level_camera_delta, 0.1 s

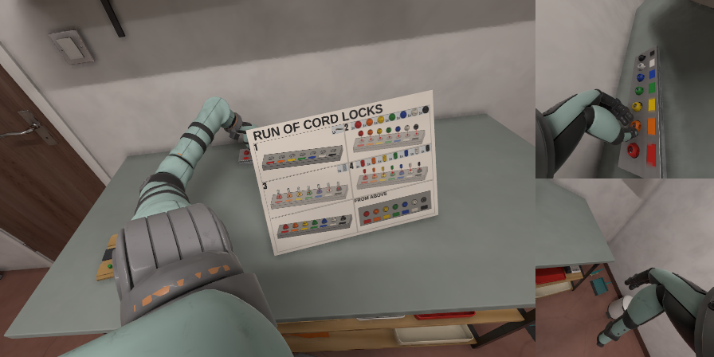R 407 239 -82, 0 100 0, 88 0 47, 81, tips 13 -10 103, 18 89 104, 3 90 105. L -108 472 672, 0 100 0, -76 0 -65, 12, tips 12 -27 104, 20 -52 105, 6 -51 105. Base. Head 62 39. Camera 517, -9 68 73, 99 13 0

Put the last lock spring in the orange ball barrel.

R500500500t500500500i500500500 L500495499500500500501t500500500i500499500m500500500 B500500500 E500500
